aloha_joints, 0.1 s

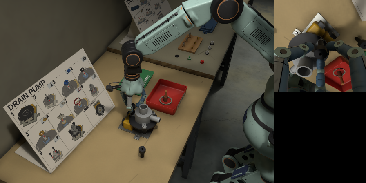R joints -37 38 82 -6 53 108, 451 344 110, 0 0 -100, 38 -93 0, 31, tips 0 -23 146, 21 10 147, -20 12 146. Torso joints 272. Base. Camera -73 1094 976, 42 -63 -65, -83 -56 1
[-0.638, 0.662, 1.438, -0.105, 0.932, 1.882, 0.22, 0.000, -0.023, 0.146, 0.021, 0.010, 0.147, -0.020, 0.012, 0.146, 0.272, 0.000, 0.000, 0.000]

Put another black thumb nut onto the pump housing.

[-0.638, 0.662, 1.438, -0.105, 0.932, 1.883, 0.26, 0.000, -0.027, 0.146, 0.023, 0.012, 0.147, -0.023, 0.013, 0.146, 0.272, 0.000, 0.000, 0.000]
